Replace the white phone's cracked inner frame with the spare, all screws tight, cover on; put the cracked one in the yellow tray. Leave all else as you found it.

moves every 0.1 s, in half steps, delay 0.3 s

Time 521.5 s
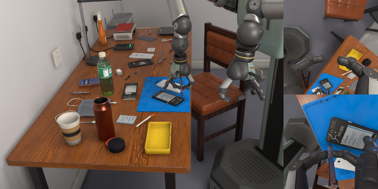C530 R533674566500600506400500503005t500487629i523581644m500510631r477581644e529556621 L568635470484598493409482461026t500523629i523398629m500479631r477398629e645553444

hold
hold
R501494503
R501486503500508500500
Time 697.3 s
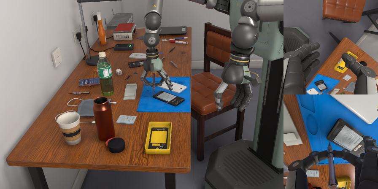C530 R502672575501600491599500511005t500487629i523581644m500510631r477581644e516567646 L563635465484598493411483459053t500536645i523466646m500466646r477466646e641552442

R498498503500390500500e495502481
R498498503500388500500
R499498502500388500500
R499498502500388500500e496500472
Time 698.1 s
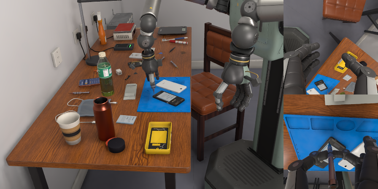C530 R500672576508600503469500595005t500487629i523581644m500510631r477581644e515567638 L563636465484598493411483459053t500536645i523466646m500466646r477466646e641552442

R498498499500390500500
R498498499500396500500
R502498501500436500500
R502498501498476499500
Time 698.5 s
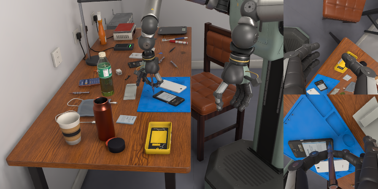C530 R499672575504600508413499550005t500487629i523581644m500510631r477581644e515564632 L563635465484598493411483459053t500536645i523466646m500466646r477466646e641552442

hold
hold
R502508501
R503516502
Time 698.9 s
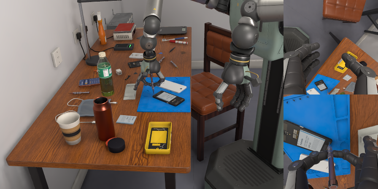C530 R499672575502600509403500523005t500487629i523581644m500510631r477581644e516562631 L563636465484598493411483459053t500536645i523466646m500466646r477466646e641552442

hold
R502502501500508500500
R502502504502550501500
R502502504500594500500
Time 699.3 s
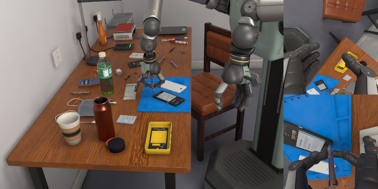C530 R500674575502600509403500524005t500487629i523581644m500510631r477581644e515563631 L563635465484598493411483459053t500536645i523466646m500466646r477466646e641552442

R504502505500616500500
R506502506500618500500e495526527
R505502503500618500500e496524530
R505502503500620500500
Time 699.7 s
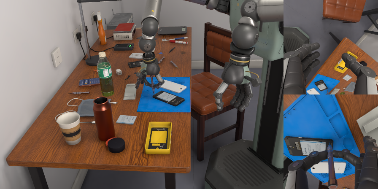C530 R500674575506600506431500573005t500487629i523581644m500510631r477581644e514568634 L563636465484598493411483459053t500536645i523466646m500466646r477466646e641552442

R506502501500622500500
R506502501500620500500
R506502501500620500500e502526529
R505502499500620500500
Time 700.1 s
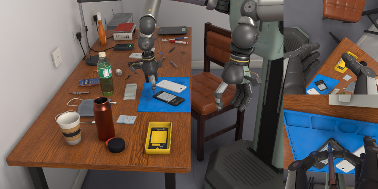C530 R501674575509600498524500597005t500487629i523581644m500510631r477581644e514573642 L563636465484598493411483459053t500536645i523466646m500466646r477466646e641552442

R505502499500620500500
R504502498500622500500e501518517
R504502498500620500500
R504502498500620500500
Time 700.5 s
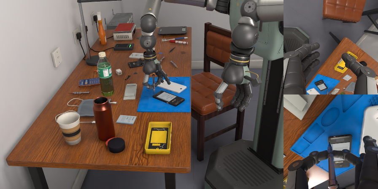C530 R502674575504600492585500552005t500487629i523581644m500510631r477581644e514578648 L563636465484598493411483458053t500536645i523466646m500466646r477466646e641552442

R502502497500620500500e497512493
R499502497500620500500
R499502497500620500500
R498502499500618500500e495490474
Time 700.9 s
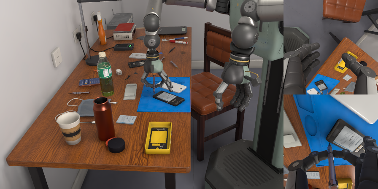C530 R501674574495600492590501456005t500487629i523581644m500510631r477581644e514581650 L563635465484598493411483459053t500536645i523466646m500466646r477466646e641552442

R498502499500620500500e496468460
R498502499500620500500e497464459
R497502501500620500500e498466460
R498502503500620500500e499474462
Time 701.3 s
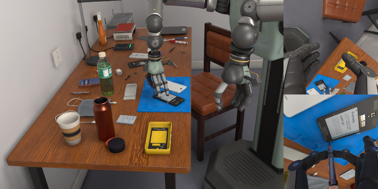C530 R501674574491600497533500406005t500487629i523581644m500510631r477581644e513579644 L563635465484598493411483459053t500536645i523466646m500466646r477466646e641552442

R498502503500620500500e500478465
R497502505500622500500e499490474
R499502506499620502500
R500502504499612502500e496516491
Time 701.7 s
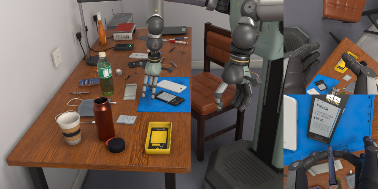C530 R500674574492600505447500415005t500487629i523581644m500510631r477581644e513572637 L563636465484598493411483459053t500536645i523466646m500466646r477466646e641552442

R500502504500570500500
hold
R502502501500504500500
hold
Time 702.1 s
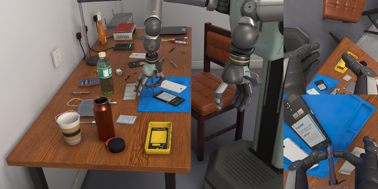C530 R499674575497600509403500474005t500487629i523581644m500510631r477581644e513574634 L563636465484598493411483459053t500536645i523466646m500466646r477466646e641552442

R502500501
R501494503
R501486503500492500500e504480498
R503486499500452500500e507464492
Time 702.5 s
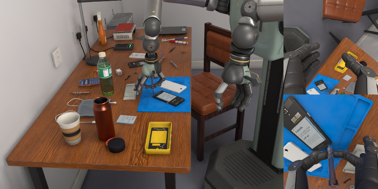C530 R500674575497600509403500475005t500487629i523581644m500510631r477581644e513574634 L563636465484598493411483459053t500536645i523466646m500466646r477466646e641552442

R504492498500406500500e508466495
R504498498500384500500e504486509
R504500500498382499500
R504500500498382499500
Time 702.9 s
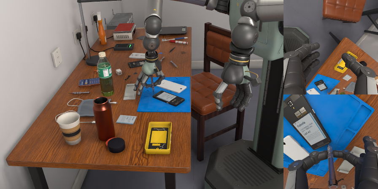C530 R500672574494600508419500442005t500487629i523581644m500510631r477581644e514568634 L563635465484598493411483459053t500536645i523466646m500466646r477466646e641552442

R504498500500382500500e507484516
R506498501500382500500
R505498503500380500500e507486516
R504498505500382500500
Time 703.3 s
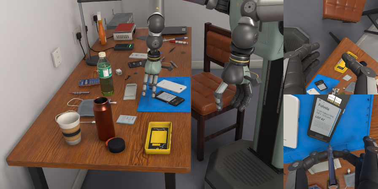C530 R500672574491600500493500400005t500487629i523581644m500510631r477581644e515566638 L563636465484598493411483459053t500536645i523466646m500466646r477466646e641552442

R504498505500382500500
R504500505500382500500e506488506
R502498504500380500500
R502498504500384500500e505484496
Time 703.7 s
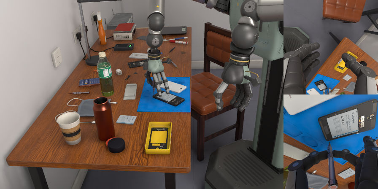C530 R501672574493600493573500432005t500487629i523581644m500510631r477581644e517563642 L563635465484598493411483459053t500536645i523466646m500466646r477466646e641552442

R501498505500386500500
R501498505500388500500e497510498
R501498505500386500500e491526499
R499500506500386500500e491520492
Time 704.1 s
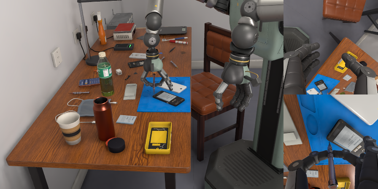C530 R501672575501600491599501512005t500487629i523581644m500510631r477581644e518560642 L563636465484598493411483459053t500536645i523466646m500466646r477466646e641552442

R498498503500386500500e491514483
R498498503500384500500e491520480
R499498502500382500500e491522480
R497500501500384500500e491520476
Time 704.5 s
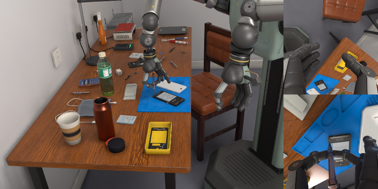C530 R501672576507600495556500583005t500487629i523581644m500510631r477581644e516564642 L563635465484598493411483459053t500536645i523466646m500466646r477466646e641552442

R497498501500382500500
R497498501500382500500
R498498499500382500500e499494467
R499498497500380500500e497502473
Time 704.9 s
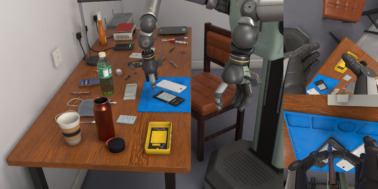C530 R500672576508600503471500596005t500487629i523581644m500510631r477581644e515566637 L563636465484598493411483459053t500536645i523466646m500466646r477466646e641552442

R500500500500384500500
R500498500500418500500
R502498501500464500500
hold
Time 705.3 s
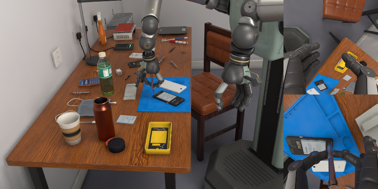C530 R500672575503600508408499538005t500487629i523581644m500510631r477581644e515564632 L563636465484598493411483459053t500536645i523466646m500466646r477466646e641552442

hold
R501508503
R502514501500500500500
R502510501
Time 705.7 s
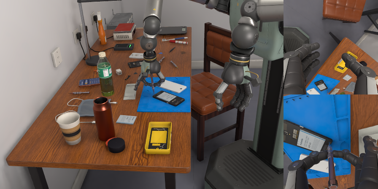C530 R500672575502600509403499523005t500487629i523581644m500510631r477581644e515563631 L563636465484598493411483459053t500536645i523466646m500466646r477466646e641552442

R502502501500508500500
R502502504500550500500
R502502504500594500500
R504502505500614500500
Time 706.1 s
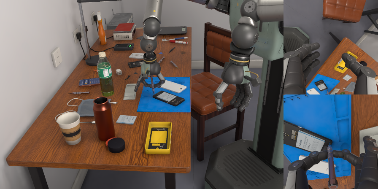C530 R500674575502600509403499525005t500487629i523581644m500510631r477581644e515564631 L563636465484598493411483459053t500536645i523466646m500466646r477466646e641552442

R506502506500618500500
R506502506499620502500e498524531
R505502503499622502500
R506502501500620500500
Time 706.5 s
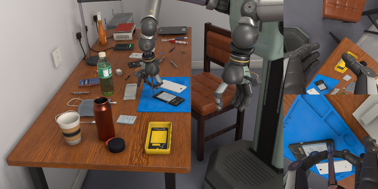C530 R500674576508600505448500585005t500487629i523581644m500510631r477581644e514570636 L563636465484598493411483459053t500536645i523466646m500466646r477466646e641552442

R506502501500620500500
R506502501500620500500
R505502499500618500500e502522529
R505502499500622500500
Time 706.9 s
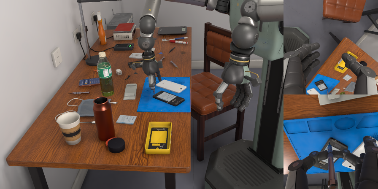C530 R501674575507600496545500590005t500487629i523581644m500510631r477581644e514575644 L563636465484598493411483459053t500536645i523466646m500466646r477466646e641552442

R504502498500620500500
R504502498500620500500e500516512
R504502498500618500500
R502502497500620500500
